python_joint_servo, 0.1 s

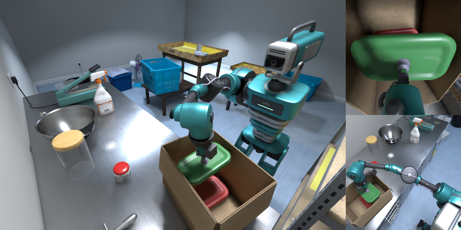R joints 126 -1 -115 28 -51 100 -64, 534 14 171, -18 10 -98, -98 -3 18, 0. Torso joints 441. Camera 845 216 583, -54 -63 -55, -76 64 1
arm.servo_j([2.199, -0.021, -2.002, 0.494, -0.884, 1.740, -1.111])
arm.gripper.move(0.000)
torso.move(0.441)

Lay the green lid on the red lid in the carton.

arm.servo_j([2.161, -0.033, -2.014, 0.555, -0.931, 1.633, -1.067])
